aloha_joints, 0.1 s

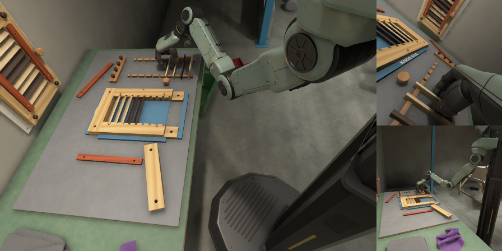R joints 24 34 77 33 -88 -53, 722 -143 43, 4 3 -100, 82 57 5, 13, tips 19 40 149, 31 72 150, 9 72 150, -13 49 79. Torso joints 576. Base. Camera 16 401 746, 44 -38 -81, -74 -66 -10
[0.410, 0.596, 1.351, 0.579, -1.538, -0.917, 0.12, 0.019, 0.040, 0.149, 0.031, 0.072, 0.150, 0.009, 0.072, 0.150, -0.013, 0.049, 0.079, 0.576, 0.000, 0.000, 0.000]

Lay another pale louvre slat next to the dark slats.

[0.410, 0.595, 1.353, 0.579, -1.537, -0.917, 0.05, 0.020, 0.045, 0.149, 0.031, 0.069, 0.151, 0.009, 0.067, 0.150, -0.013, 0.049, 0.080, 0.576, 0.000, 0.000, 0.000]
